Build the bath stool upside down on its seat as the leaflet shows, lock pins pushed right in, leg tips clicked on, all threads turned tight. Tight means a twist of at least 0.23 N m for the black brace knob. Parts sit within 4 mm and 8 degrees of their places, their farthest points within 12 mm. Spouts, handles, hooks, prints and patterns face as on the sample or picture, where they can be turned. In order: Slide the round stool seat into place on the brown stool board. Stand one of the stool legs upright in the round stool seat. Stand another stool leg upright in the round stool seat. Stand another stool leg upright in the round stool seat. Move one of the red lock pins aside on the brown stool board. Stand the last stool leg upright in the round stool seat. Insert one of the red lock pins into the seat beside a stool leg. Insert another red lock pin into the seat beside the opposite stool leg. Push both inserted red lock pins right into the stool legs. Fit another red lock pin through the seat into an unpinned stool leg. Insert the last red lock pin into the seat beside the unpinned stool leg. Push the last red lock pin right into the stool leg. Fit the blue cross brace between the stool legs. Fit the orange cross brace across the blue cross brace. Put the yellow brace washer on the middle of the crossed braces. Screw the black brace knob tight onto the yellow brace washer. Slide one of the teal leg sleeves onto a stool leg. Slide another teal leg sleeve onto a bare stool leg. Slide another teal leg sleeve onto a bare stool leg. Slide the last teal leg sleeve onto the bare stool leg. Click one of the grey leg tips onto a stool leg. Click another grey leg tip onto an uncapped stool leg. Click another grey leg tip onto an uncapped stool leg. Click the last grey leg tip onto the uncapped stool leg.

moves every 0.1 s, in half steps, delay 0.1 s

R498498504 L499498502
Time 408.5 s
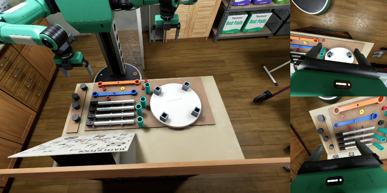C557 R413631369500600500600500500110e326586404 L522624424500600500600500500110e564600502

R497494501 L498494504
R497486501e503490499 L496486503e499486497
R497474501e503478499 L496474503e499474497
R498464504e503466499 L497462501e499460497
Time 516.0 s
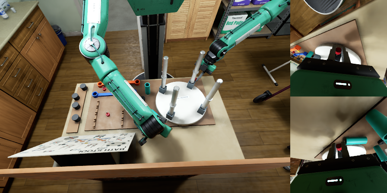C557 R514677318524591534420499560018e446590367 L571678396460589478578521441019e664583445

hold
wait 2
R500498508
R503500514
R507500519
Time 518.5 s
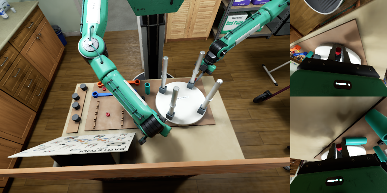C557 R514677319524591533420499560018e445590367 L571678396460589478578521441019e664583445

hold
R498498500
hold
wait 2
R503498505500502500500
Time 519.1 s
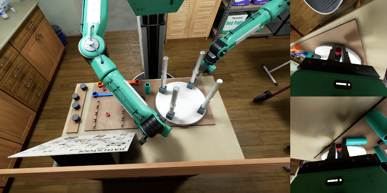C557 R514677319523591533420499560018e445590366 L571678396460589478578521441019e664583445

R509498510
R512498514
R510498516
R508498517
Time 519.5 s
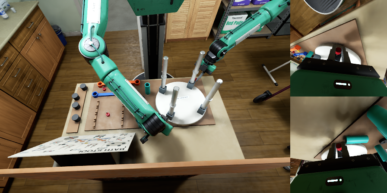C557 R516677321524591533420499560018e445590367 L571678396460589478578521441019e664583445

R506498515
R505496513
R508498515
hold
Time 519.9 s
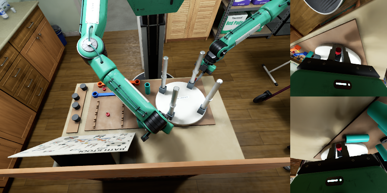C557 R517677322523592532421499561018e444590366 L571678396460589479578521441019e664582445

R508498515503500497500
R508498515 L496498499
hold
hold
hold
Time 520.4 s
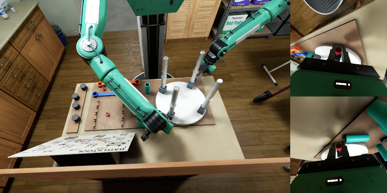C557 R517677322524592532421499561018e443590367 L571678396460589479578521441019e664582445

hold
R504498507
R498498500
R492498492e516498498
R486498483
R483498481
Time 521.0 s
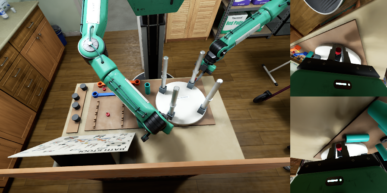C557 R517677322524591533421499561018e445590366 L571678396460589478578521441019e664583445

R486498487
R490498494
R495498497
hold
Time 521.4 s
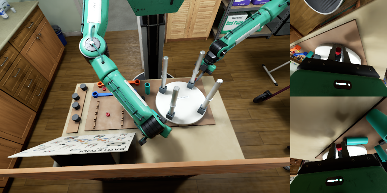C557 R515677318524591533421499561018e446590366 L571678396460589478578521441019e664583445

hold
R497498503
hold
hold
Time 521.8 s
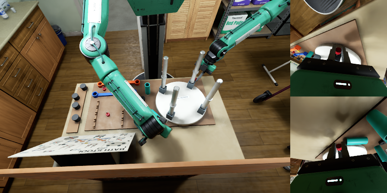C557 R515677318524591533421499561018e446590366 L571678396460589478578521441019e664583445

hold
R500498508
R502498516498498500500
R503500520
R507498519
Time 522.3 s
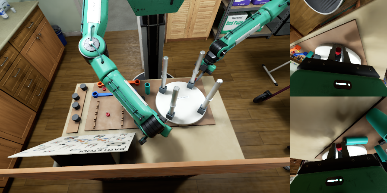C557 R515677319524591533420499560018e445590366 L571678396460589478578521441019e664583445

R509498520
R509498518
R506498515
R505498513
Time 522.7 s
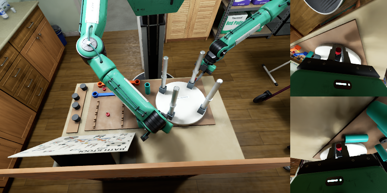C557 R517677323524592532420499560018e443590366 L571678396460589478578521441019e664583445

hold
hold
hold
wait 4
R508500517 L492498494
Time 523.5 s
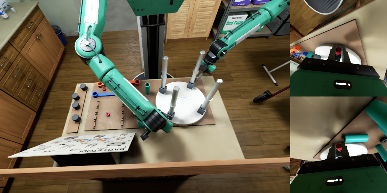C557 R517677323523592531421499561018e442589366 L571678396460589479578521441019e664583445

R511500520 L489498488
R514500523 L483498481496498501500
R517500529 L478498477
R520500530 L477498475495498503500
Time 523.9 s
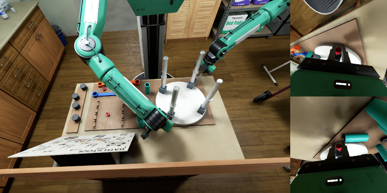C557 R517677324523593530421500561018e442589366 L570678395460589478579521442019e664583444

R520502532 L477498475495498503500e490510478
L483498480495498503500
hold
hold
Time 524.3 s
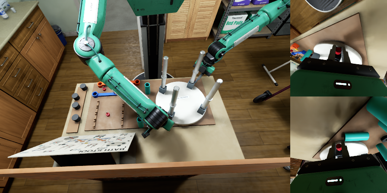C557 R518677325523593530421500561018e441589366 L568678393460589477579521442019e663584442

L489496490
R514502525
R517502529 L486496487
R521502536 L483496481
R527500541 L480496476
R527500543 L477498473
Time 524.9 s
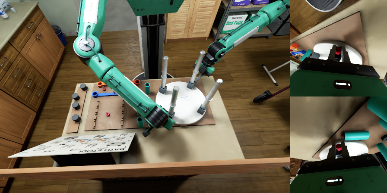C557 R519677326523593530421500561018e441589366 L568678392460589477579521443019e662585441

R526500541 L477498475
R529500544e516506500 L476496471
R527500537 L476496471
R525500533
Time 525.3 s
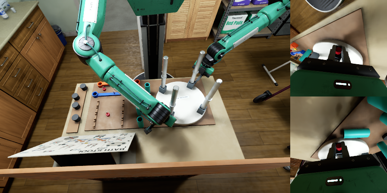C557 R520677328522593529421499561019e440588366 L567678391461589479579521443019e661585439

R519500526 L483496480
R513500518 L488496486
R506500507 L495496495
R500500500 L499496504
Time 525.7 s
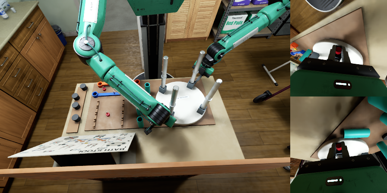C557 R520677328522592531420499561018e441588366 L567678391460589478579521443019e661585439

R498498499 L501496506
R498498499
hold
hold
R498498499498502500514 L499496506500500500515
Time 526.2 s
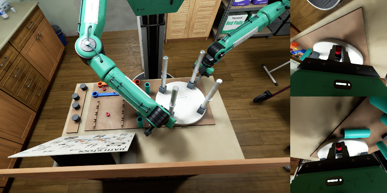C557 R520678328524591533420499560018e442590366 L567678391459588476579521442019e662585441

hold
R498498500500500500500
hold
R496490499 L501492504
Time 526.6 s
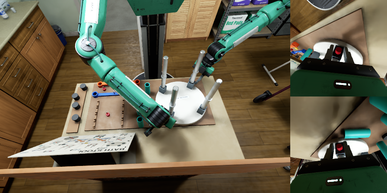C557 R520677328524591533420499560032e442590366 L567678391459588476579521442034e662585441

R492476494 L504478507
R476458494499508502500 L518456506500502500500
R452446499498518507500e438460492 L537438499498504500500
R419438505497534511500e401450498 L560424483496506501500
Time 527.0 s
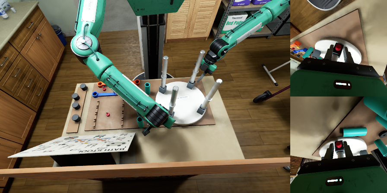C557 R517672327524592531423498563032e439587366 L570672392459588476578521442034e664582444

R393440518498548515500e375442510 L580418466496508501500
R379448526498558517500e369440522 L583410453495512503500
R373454527498560519500e380442530 L571402445491518506500
R373466527497560519500e386448540 L538392445487526507500
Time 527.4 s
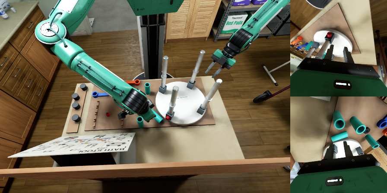C557 R495660330522595520450493587032e414575367 L586654384455586476573520435034e670566454

R371482530497560519500e400462545 L496386450486534510500
R371500530498560519500e408470551 L456384453482538511500
R369516528499560521500e420482553 L428388458480540511500
R369530528497560521500e430490552 L411392464481542513500
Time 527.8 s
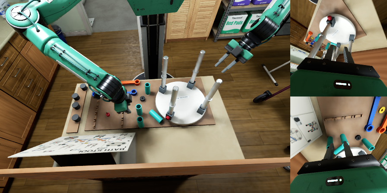C557 R468658335515598509493492599032e391565377 L584630373444580479554516417034e671560456

R369542530497560519500e439500552 L407394465482542513500
R381548527496556517500e450506547 L411396466482540513500
R399552523498548515500e464510538 L413394466481540513500
R428548518499534513500 L419406471482536511500
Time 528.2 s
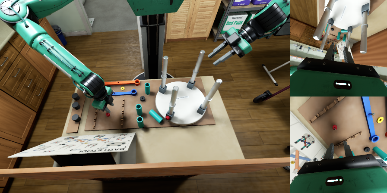C557 R442667341504600502535497593032e377565389 L565608366432572488525508404034e668560441

R463542509499516506500 L430426476486530510500
R491530504499504502500 L444454483491520506500
R500514502 L461488491495510503500
L475506500497504503500
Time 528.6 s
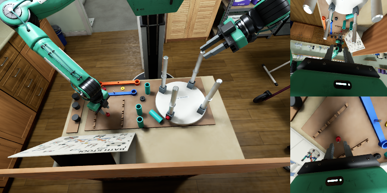C557 R435675342500600501546499589032e375568392 L551595360427568496506500400034e662559426

L488508503
hold
hold
hold
hold
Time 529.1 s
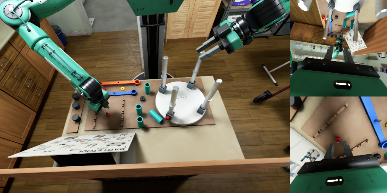C557 R435675343500600501546499589032e375568392 L549596360426567496505499400034e660561423

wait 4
R502498501
hold
hold
hold
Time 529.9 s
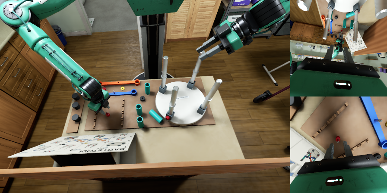C557 R435675342500600501546499589032e375568392 L549596360426567496505499400034e660561423

R500508500
R500520498
R500530498
R500536498
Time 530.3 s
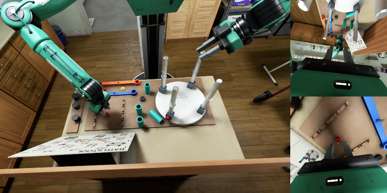C557 R435678342500600501546499589032e376569391 L549596360426567496505499400034e660561423

R500534502
R499524502
R499512502
hold
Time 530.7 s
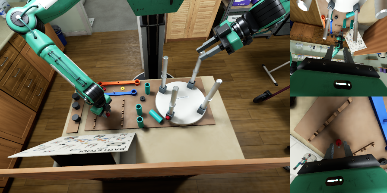C557 R435685342500600501545499589032e378573390 L549596360426567496505499400034e660561423

hold
hold
R500498502500502500468
hold
hold
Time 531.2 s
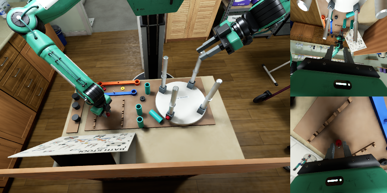C557 R435685342500600501546499589017e378573390 L549596360426567496505499400034e660561423

hold
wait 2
R500488502
R500474502e499484496
R515450502499500496500
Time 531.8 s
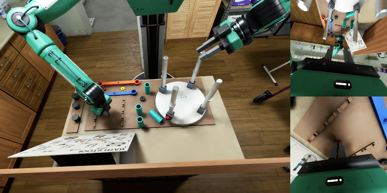C557 R435684342500600501546499589005e378573390 L549596360426567496505499400034e660561423

R539426509501498487500
R567410514501498477500
R594406520501500469500
R610408522501500463500e496484501
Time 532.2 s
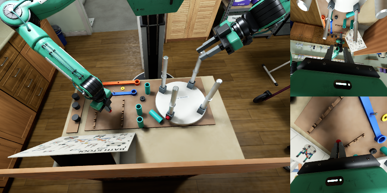C557 R443671343508600501545495589005e375567392 L549596360426567496505499400034e660561423

R615408523503498460500e500488498
R615406523502498458500e500490498
R615404525500498459500
R613404524501498461500
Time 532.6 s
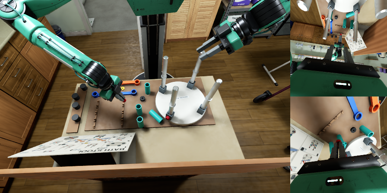C557 R467651348535594502542482589005e374564392 L549596360426567496505499400034e660561423

R613402524501498461500
R613402524502500458500e520502481
R613402524502500458500
R611402524501498461500
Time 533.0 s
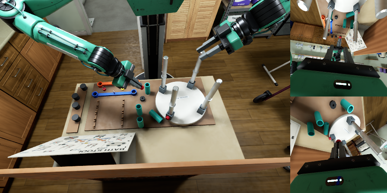C557 R491631352560580503534471589005e376564390 L549596360426567496505499400034e660561423

R611402524501498461500
R609402525500500459500e538518470
R609404523500500459500e541518467
R604414522501498463500e549518463
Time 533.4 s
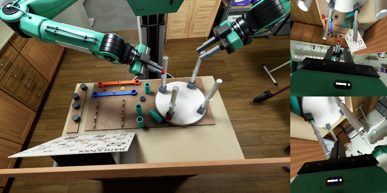C557 R514611357580560504524462589005e382566384 L549596360426567496505499400034e660561423

R597436517501498471500
R578462514502500481500
R554488509500500490500 L499498502
R531502507
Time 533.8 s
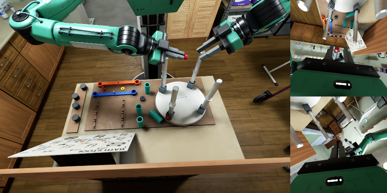C557 R535597360591541506514457589005e393569377 L549596360426567496505499400034e660561423

R514504505
hold
R499500502
hold
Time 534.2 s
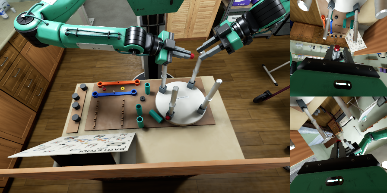C557 R539598361592540505513457589005e397569374 L549596360426567496505499400034e660561423

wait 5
R497498503
hold
hold
R499498504
hold
L497498503
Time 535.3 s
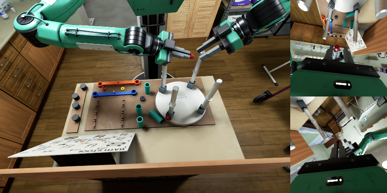C557 R539598361592540505513457589005e397570375 L549596360426567496505499400034e660561423

L491502504
L483506506
L477512506501498498500
L474514504
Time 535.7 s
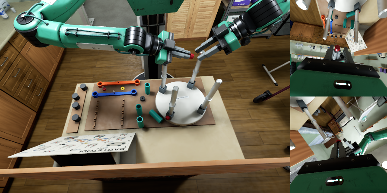C557 R539598361592540505513457589005e397570375 L547597361426567496505499400034e660561422

L478514501e489500480
L482510502
L490504502
L495502503
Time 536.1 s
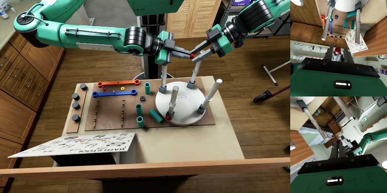C557 R539598361592540505513457589005e397570374 L543600360426568495506500400034e658561419

hold
hold
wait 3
L499498502500500500466
hold
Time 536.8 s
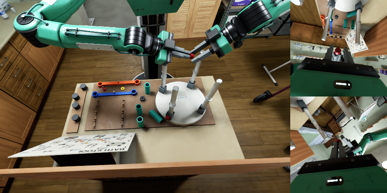C557 R539598361592540505513457589005e397570374 L543601361427568495506500400034e657561418

hold
hold
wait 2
R499498504500500500527
hold
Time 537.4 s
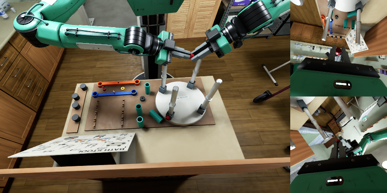C557 R539598361592540505514457589005e397569374 L543601361426568496506500400019e657561418

hold
hold
R492496502 L507498502
R480492501 L521498503
